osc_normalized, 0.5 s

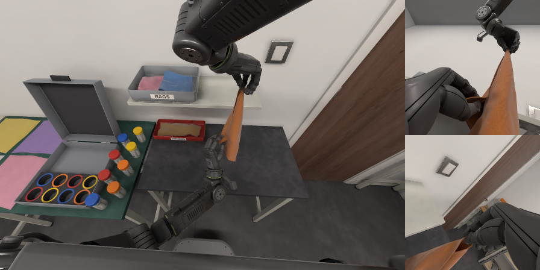R 492 -86 473, 12 -23 -97, 43 -86 26, 0, tips 12 38 105, 19 43 106, 2 40 106, -10 38 102, -23 40 92. L 472 -48 269, 85 -43 31, -7 -67 -74, 0, tips 14 -35 102, 18 -46 104, 3 -47 104, -11 -45 102, -23 -47 92. Base. Camera 129 5 709, 63 4 -78, 6 -100 0

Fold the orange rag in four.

[0.000, 0.000, 0.000, 0.000, 0.000, 0.000, 1.00, 0.000, 0.000, 0.000, 0.000, 0.000, 0.000, 0.000, 0.000, 0.000, 0.000, 0.000, 0.000, 0.000, 0.000, 0.000, -0.006, -0.008, -0.005, 0.000, 0.000, 0.000, 1.00, 0.002, -0.013, -0.007, -0.005, 0.016, -0.004, 0.000, 0.007, 0.001, 0.000, 0.006, 0.000, 0.000, 0.013, -0.005, 0.000, 0.000, 0.000]
